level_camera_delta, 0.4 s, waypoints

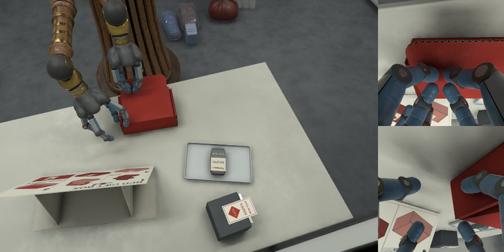R -285 919 509, 44 84 -31, 90 -41 16, 86, tips 0 -53 178, 52 0 179, 0 53 179, -53 0 178. L -223 874 665, 7 91 -40, 58 29 76, 17, tips 0 18 178, 18 0 179, 0 -18 179, -18 0 179. Base. Camera 992, 0 87 49, 100 0 0

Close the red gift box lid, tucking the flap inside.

R500509502500500500501t500500500i500500500m500500500r500500500 L499517502497500499502t500501501i500500500m500500500r500500500 B500500500
